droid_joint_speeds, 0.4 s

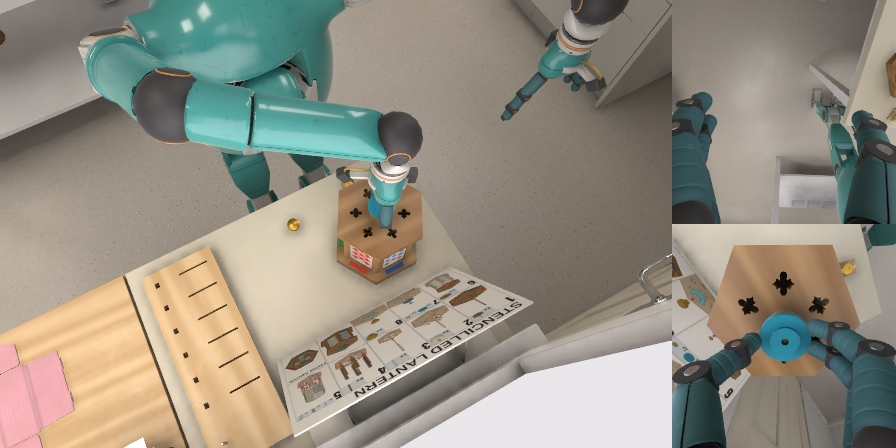R joints 135 23 -108 75 -45 74 91, 445 73 1063, -3 -2 -100, -89 46 1, 42, tips 0 -30 145, 12 29 147, -12 30 146. L joints 92 96 -65 97 -73 101 -65, 416 433 1107, 0 0 -100, 0 -100 0, 126, tips 0 75 145, 12 -74 147, -12 -74 147. Torso joints 474. Base. Camera 733 -149 1885, -33 15 -93, 47 88 -3

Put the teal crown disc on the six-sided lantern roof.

[-0.02, -0.01, -0.01, 0.02, -0.01, -0.03, 0.01, 0.78, 0.000, 0.000, 0.000, 0.000, 0.000, 0.000, 0.000, 0.000, 0.000, 0.00, 0.00, 0.00, 0.00, 0.00, 0.00, 0.00, 0.00, 0.000, 0.000, 0.000, 0.000, 0.000, 0.000, 0.000, 0.000, 0.000, 0.000, 0.000, 0.000, 0.000]
